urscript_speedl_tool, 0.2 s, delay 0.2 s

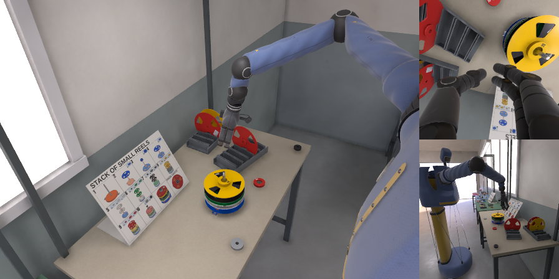R 34 809 1114, -21 98 6, -25 1 -97, 11, tips 0 -17 176, 15 18 177, -15 16 178. Base. Camera 1040, -3 58 81, 100 4 0

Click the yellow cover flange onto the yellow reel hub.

speedl(in_tool([-0.052, -0.258, 0.029, 0.06, -0.40, 0.24]), a=5)
rq_move(234)
set_thumb([0.000, -0.023, 0.008])
set_index([0.000, 0.011, 0.010])
set_middle([0.000, 0.019, 0.010])
set_base([0.000, 0.000, 0.00])
